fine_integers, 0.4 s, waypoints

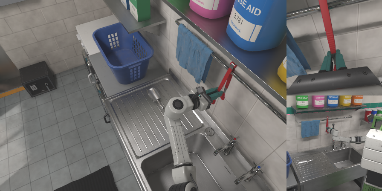R 317 798 1231, 59 80 -10, 81 -59 0, 15. Camera 321 148 1950, -32 53 -78, 88 47 -5
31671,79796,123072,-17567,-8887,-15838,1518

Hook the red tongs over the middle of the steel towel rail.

31676,79724,123185,-17517,-8915,-15907,5018
